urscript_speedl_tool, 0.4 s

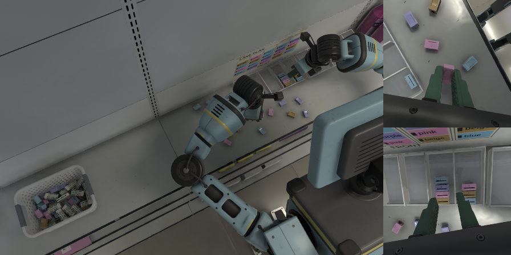R 402 1060 602, -20 97 14, 80 7 60, 31. L 259 1076 435, 36 93 -2, -24 8 -97, 16. Base. Camera 2136, 1 94 34, 100 -1 0

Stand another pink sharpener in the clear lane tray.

speedl(in_tool([-0.074, -0.244, -0.022, 0.55, 0.53, -0.91]), a=5) # right
rq_move(184) # right
speedl(in_tool([-0.003, 0.022, -0.014, -0.09, 0.52, -1.80]), a=5) # left
rq_move(228) # left
set_base([0.000, 0.000, 0.000])
